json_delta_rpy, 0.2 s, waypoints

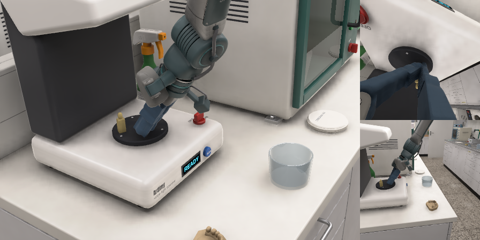R 735 199 112, 36 43 -83, -76 65 0, 0. Camera -110 236 581, 87 -12 -48, -16 -99 -6

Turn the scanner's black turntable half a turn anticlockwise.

{"arm": {"position": {"x": 17.2, "y": -28.7, "z": -1.5}, "rotation": {"roll": 0.0, "pitch": 0.5, "yaw": 0.0}}}
